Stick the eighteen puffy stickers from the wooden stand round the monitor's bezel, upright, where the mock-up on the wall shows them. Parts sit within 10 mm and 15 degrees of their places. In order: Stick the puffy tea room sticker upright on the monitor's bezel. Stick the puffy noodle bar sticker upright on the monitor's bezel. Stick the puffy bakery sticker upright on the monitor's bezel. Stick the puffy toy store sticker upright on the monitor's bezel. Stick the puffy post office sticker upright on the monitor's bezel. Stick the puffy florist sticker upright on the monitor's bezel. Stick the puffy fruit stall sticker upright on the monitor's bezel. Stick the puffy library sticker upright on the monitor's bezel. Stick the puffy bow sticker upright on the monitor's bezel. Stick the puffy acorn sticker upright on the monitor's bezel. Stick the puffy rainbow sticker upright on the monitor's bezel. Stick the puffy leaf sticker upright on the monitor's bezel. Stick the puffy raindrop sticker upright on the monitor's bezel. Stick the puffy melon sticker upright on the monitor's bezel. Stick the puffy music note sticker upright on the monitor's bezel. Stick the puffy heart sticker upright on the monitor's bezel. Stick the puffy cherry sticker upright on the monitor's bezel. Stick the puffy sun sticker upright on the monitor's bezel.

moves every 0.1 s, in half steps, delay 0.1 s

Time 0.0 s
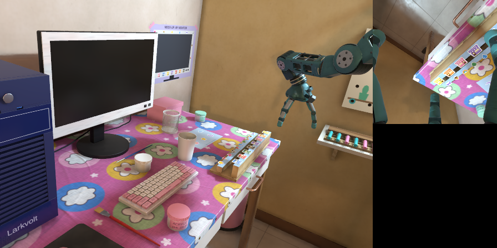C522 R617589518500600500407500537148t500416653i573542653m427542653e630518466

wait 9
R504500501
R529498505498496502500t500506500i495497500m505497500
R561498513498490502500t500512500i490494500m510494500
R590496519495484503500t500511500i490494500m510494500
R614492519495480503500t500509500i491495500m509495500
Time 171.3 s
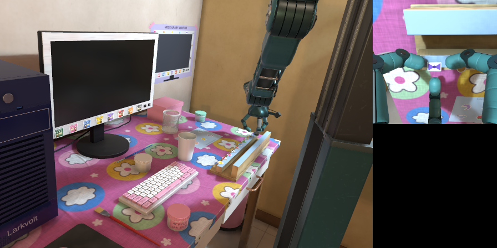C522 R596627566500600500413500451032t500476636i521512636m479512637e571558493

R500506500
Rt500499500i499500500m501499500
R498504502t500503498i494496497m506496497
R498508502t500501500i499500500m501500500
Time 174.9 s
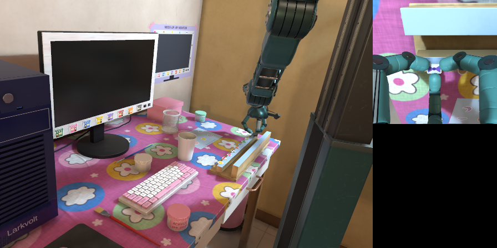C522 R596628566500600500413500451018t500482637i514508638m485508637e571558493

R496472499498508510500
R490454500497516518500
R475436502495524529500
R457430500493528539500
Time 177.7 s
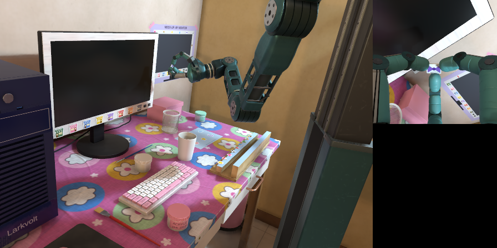C522 R485549544410501543541470586018t500482637i514508637m485508637e555570474

R442426461452506530500
R442428463452506530500
R443436469452504530500
R445444478454502528500i497497498m502497498
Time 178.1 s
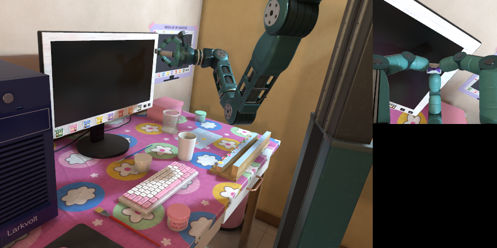C522 R472533536412498548547511587018t500482637i514508636m485509637e550571471

R449458492459504523500i497497498m502497498
R452474507466506518500i497497498m502497498
R459486513475506514500i497497498m502497498
R467492512482504511500i497497498m502497498
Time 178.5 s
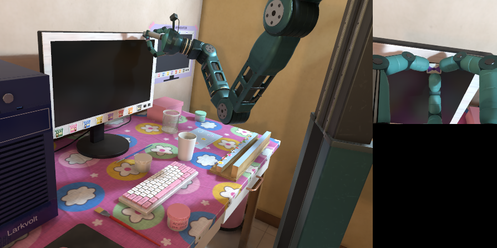C522 R461525535414499551546544578018t500482637i514508637m485508637e544570471

R482496509489502506500i497497498m502497498
Ri497497498m502497498
R500500500i497497498m502497498
Ri497497498m502497498
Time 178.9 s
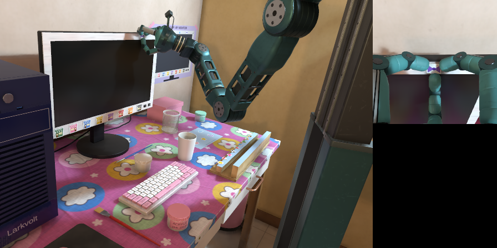C522 R457524537415499553545551574018t500482637i514508637m485508637e543569472

Ri497497498m502497498
R496500501t500503498i498497498m502497498
R493500505i498497498m502497498
Ri498497498m502497498
Rt500502499i497497498m502497498
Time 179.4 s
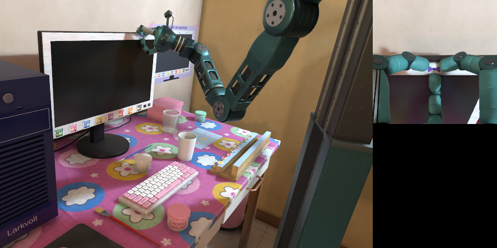C522 R457525537415499552545550574018t500482637i514508636m485509637e543569472

Ri497497499m502497499
Ri498497499m502497499
Rt500504498i496496498m503496498
Rt500506497i493494495m507494495
Rt500508495i490492492m510492492
R495500503i490492492m510492492
R493500505i490492492m510492492
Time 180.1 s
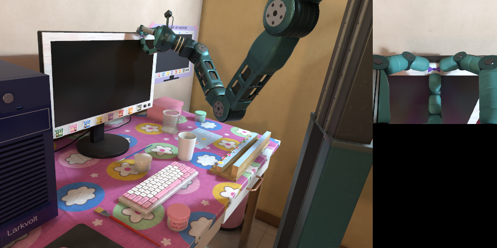C522 R457524537415499553545550574018t500482637i514508637m485509637e543569472

Ri490492492m510492492
Ri490492492m510492492
Ri490492492m510492492
Ri490492492m510492492
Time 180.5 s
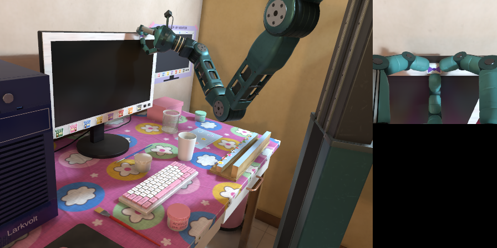C522 R457524537415499552545550574018t500482637i514508637m485509637e542569472

R498502502i490492492m510492492
Ri490492492m510492492
Ri490492492m510492492
Ri490492492m510492492
R498500500i490492492m510492492
Ri490492492m510492492
Ri490492492m510492492
Ri490492492m510492492
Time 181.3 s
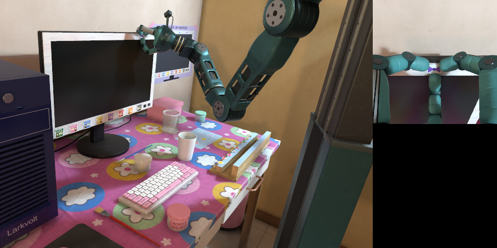C522 R457524537415499553545550574018t500482637i514508637m485509637e542569472

Ri490492493m510492493
R498500502t500504498i495496497m505496497
R495500503t500499500i499500500m501500500
R493500503i501501500m499501500
Rt500498500
R496500501t500499500
R498500500
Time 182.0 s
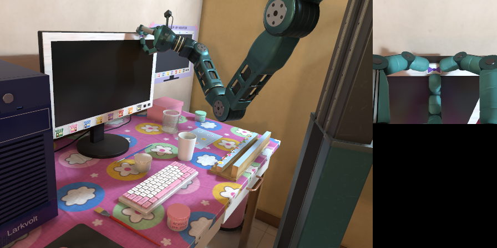C522 R456524537415499553545550574019t500481636i514508636m485509636e542569472

Rt500499501
Ri501501501m499501501
hold
Rt500499501
Rt500498501i502501501m498501501
R500500500t500496501i504502501m496502501
R505500497t500496501
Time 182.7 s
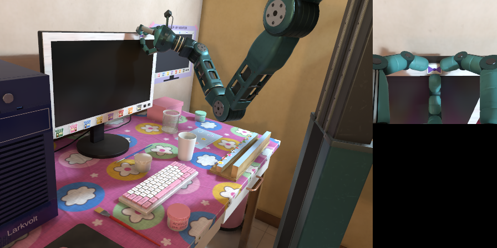C522 R457524537415499552545550574023t500479637i516509637m483510637e542569472

R522504490498500498500t500497500m498501500
R546506480495502495500t500501499i501500499
R573518481488504490500m501500499
R591536491480508486500
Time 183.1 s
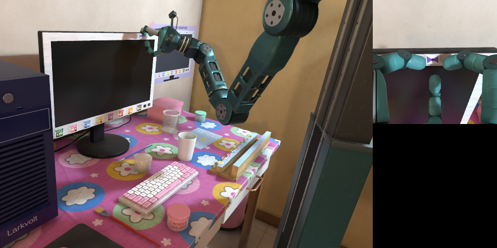C522 R466527534416505554548552571027t500478637i518511637m481511637e547572468

R601554505475512483500t500501500
R600566519473514483500
R598572528471514482500
R596574532471516482500
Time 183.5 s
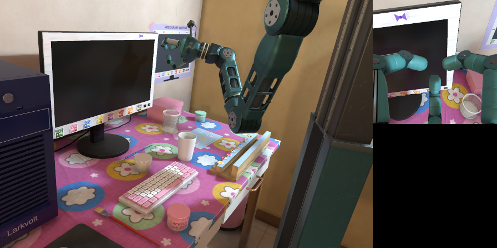C522 R488541537423527558561558554026t500479636i518511636m482511637e557575462

R596574532471518480500
R594574530471518480500
R596574530469518480500
R596572530469518480500
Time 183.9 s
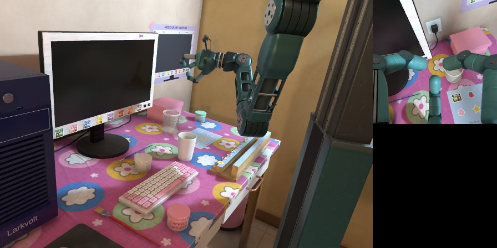C522 R510558544436550559575558532026t500479636i518511636m482511637e563576461

R596572530469520482500
R596572528471520482500
R599570527471520480500
R599570525469520480500
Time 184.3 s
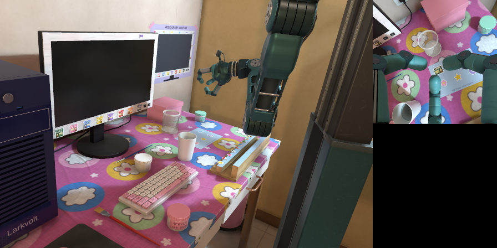C522 R531574550452570553585552508026t500479636i518511636m482511637e567575463

R600570523467520480500
R598570520469520480500
R600568519469522482500
R600568519467522482500
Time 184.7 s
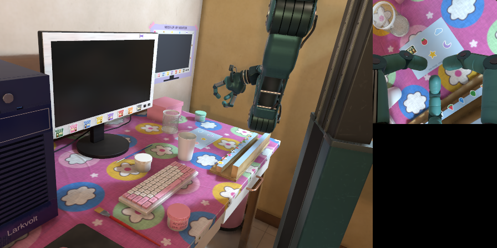C522 R554590554470587540591539484026t500479636i518511636m482511637e572573469

R601568517467522480500
R601568513467520480500
R596570510469520480500
R590570509471520480500
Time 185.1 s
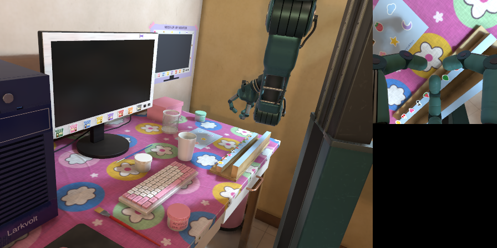C522 R576606556488597520591519462026t500479636i518511636m482511637e578568477

R572570507473518483500
R548570507476514485500
R528564505482510488500
R514554503487508492500
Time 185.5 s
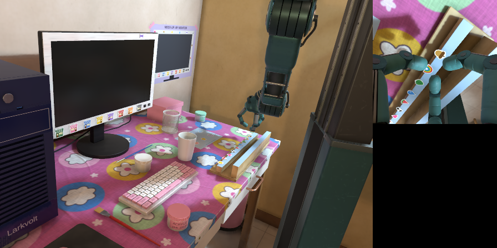C522 R589621557499600502587502451026t500479636i518511636m482511637e582562485

R504534501493504495500
R500514500
R500502500
hold
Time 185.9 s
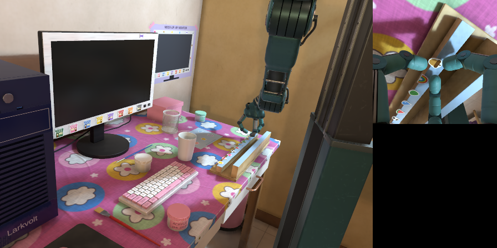C522 R589626557502600499586498449026t500479636i518511636m482511637e582561487

hold
R500506500
R500514500
R502516500
R502512500
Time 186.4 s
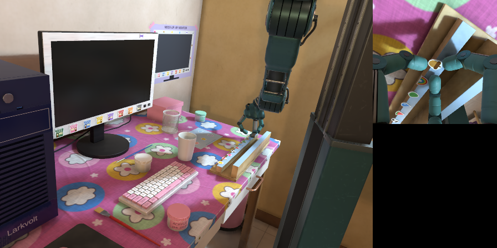C522 R589628557502600499586498449026t500479636i518511636m482511637e582561487

R502506500
R500502500
hold
hold
R500496500i499500500
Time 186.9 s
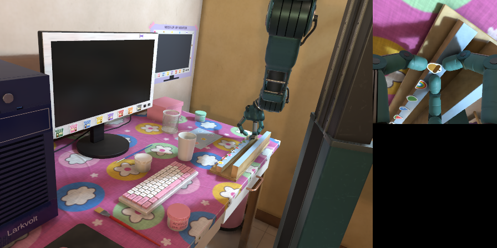C522 R590629557502600499586498449025t500479636i518511636m482510636e582561487

R498494500
hold
R500502500
hold
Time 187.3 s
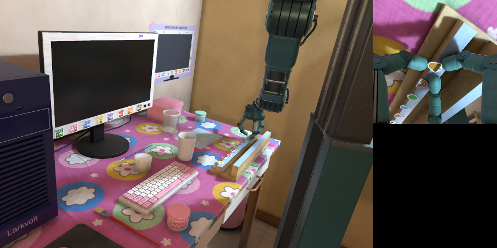C522 R590628557502600499586498449025t500479637i518510636m482511636e582561487

hold
hold
Rt500505500i496498500m504498500
hold
Rt500505500i496498500m504498500
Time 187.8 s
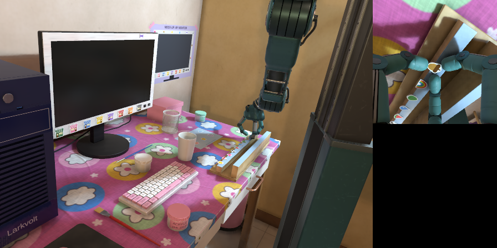C522 R590628557502600499586498449019t500483637i515509636m484509636e582561487

Rt500504500i496498500m504497500
Rt500499500i496498500m502499500
Rt500501498i498499498m502499498
R500502498i497499497m503498497
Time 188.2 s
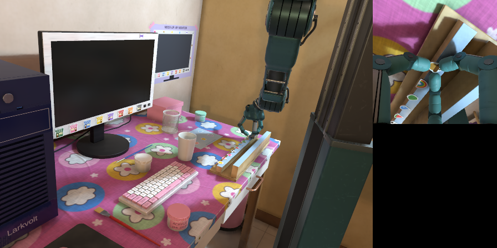C522 R590628557502600499586498449016t500483637i513508637m485508637e582561487

hold
hold
Ri498499499
hold
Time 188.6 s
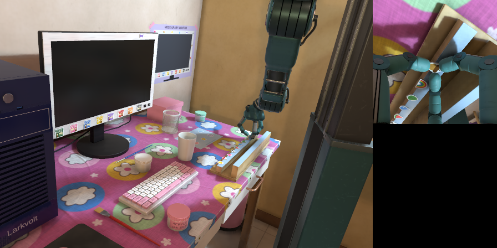C522 R590628557502600499586498449016t500483636i514508636m485508637e582561487

hold
R500496500
R498488500502500500500
R496468499509492498500
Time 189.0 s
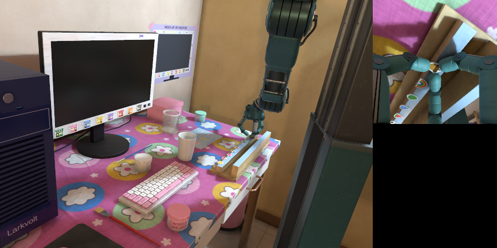C522 R590627557502600500586498449016t500483636i514508636m485508637e582561487

R490450500516480493500
R474436499523468488500
R456430498530460483500
R439436501534456482500
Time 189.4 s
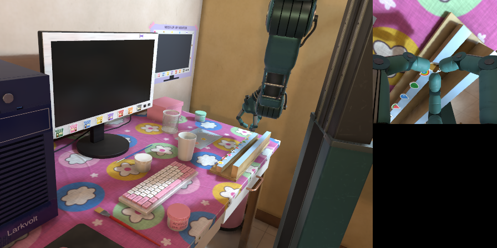C522 R584614558508598518595498469016t500483636i514508636m485508637e577567480

R426446505536452480500
R422452504538452481500
R420454503538452481500
R418454501536452480500
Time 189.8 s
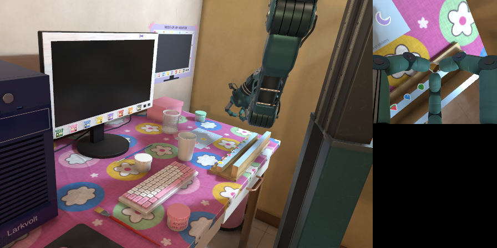C522 R568603559511587548599487502016t500483636i514508636m485508637e569572471

R419454499536452480500
R419454497538454481500
R417452497538454481500
R418452495538454481500
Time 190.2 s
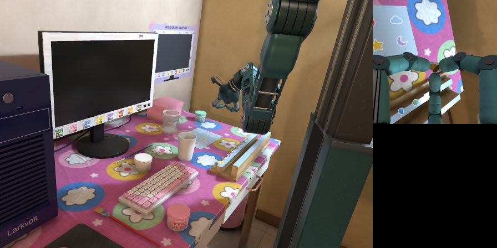C522 R550592560501569573590467529016t500483636i514508636m485508637e564575464

R418452493538454481500
R418452493538456481500
R418452493538456481500
R418452491538456481500
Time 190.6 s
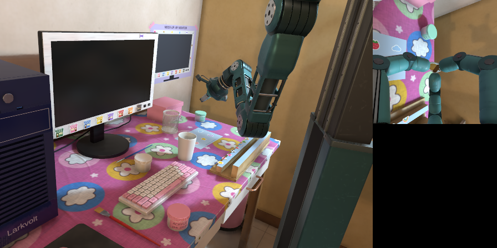C522 R531580558483546587570444544016t500483636i514508636m485508637e561576459

R418452491538456481500
R419452489538456481500
R417450489540456481500
R417452489540456481500
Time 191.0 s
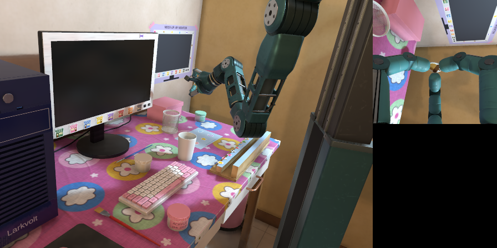C522 R512569556459525588545422543016t500483636i514508636m485508637e558576459

R416452491541456479500
R416452491541458479500
R416452491540460481500
R416456494540460481500
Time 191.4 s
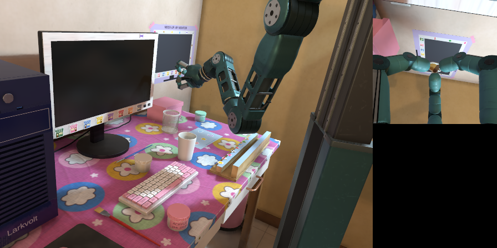C522 R493558554435507576520406527016t500483636i514508636m485508637e553574464

R418462501538462481500
R427474511532468483500
R434484518525474488500
R447490523520480491500
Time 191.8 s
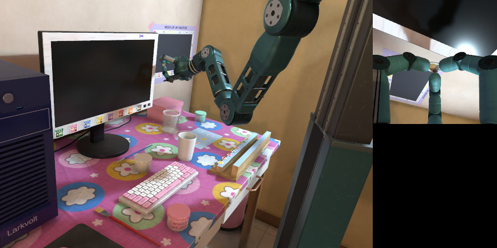C522 R476552555419500558504400506016t500483636i514508636m485508637e547570473

R460494519513486494500
R480498510507494497500
hold
hold
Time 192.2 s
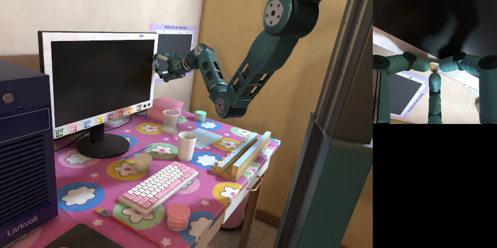C522 R470551558415498553501400499016t500483636i514508636m485508637e545568476

hold
hold
R495500503
R491500504
